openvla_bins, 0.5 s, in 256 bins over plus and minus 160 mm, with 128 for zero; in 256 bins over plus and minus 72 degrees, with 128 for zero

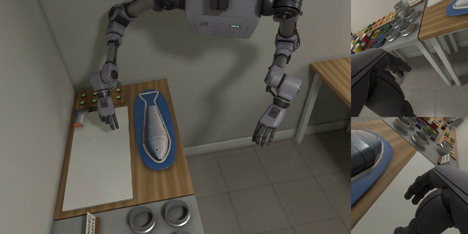R -297 27 1371, 9 73 68, 24 65 -72, 50, tips 15 14 125, 23 79 126, 5 79 125, -11 40 66, -27 37 59. L 373 67 1178, 8 73 68, 72 -51 47, 96, tips 15 12 123, 26 -105 124, 5 -106 125, -16 -106 122, -40 -102 103. Base. Camera 1027, -8 -73 -68

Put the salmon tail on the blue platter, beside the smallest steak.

60 125 141 133 177 173 133 128 128 128 128 128 128 128 128 128 128 128 128 128 128 128 128 128 128 128 128 128 255 128 128 128 128 128 128 128 128 128 128 128 128 128 128 128 128 128 128
